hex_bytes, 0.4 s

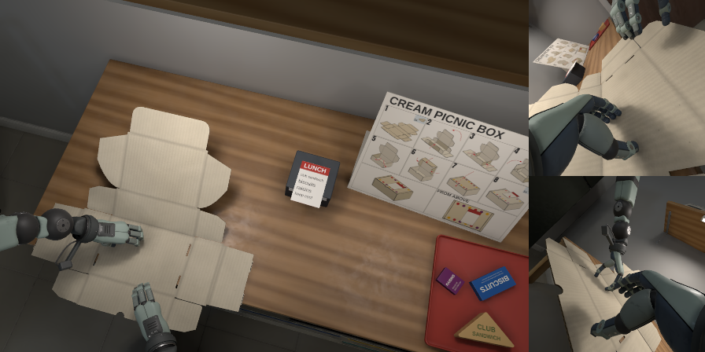R -283 1039 88, -29 83 47, -32 -55 77, 66, tips 13 0 105, 18 79 105, 3 79 105, -10 80 102. L -361 1077 244, 0 100 1, -100 1 -9, 50, tips 13 -8 104, 18 -69 105, 4 -73 105, -11 -76 102. Base. Camera 1952, 0 93 37, 100 0 0

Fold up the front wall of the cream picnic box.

9706927AD4C895559E4238008388028007CF8078017E97FC8017E98008037FC7FF8008008004F88008008008007EE7FC800800800800800800800800800
